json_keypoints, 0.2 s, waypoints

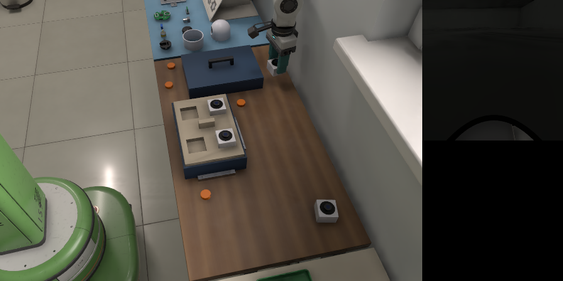R 802 162 68, 0 0 -100, 13 -99 0, 45. Base. Camera 404 -672 832, 13 61 -78, 97 -24 -2
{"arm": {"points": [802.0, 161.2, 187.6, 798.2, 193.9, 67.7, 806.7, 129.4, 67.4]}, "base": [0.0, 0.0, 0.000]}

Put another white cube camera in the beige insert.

{"arm": {"points": [783.7, 153.6, 214.2, 780.9, 181.5, 94.2, 787.2, 126.4, 94.1]}}
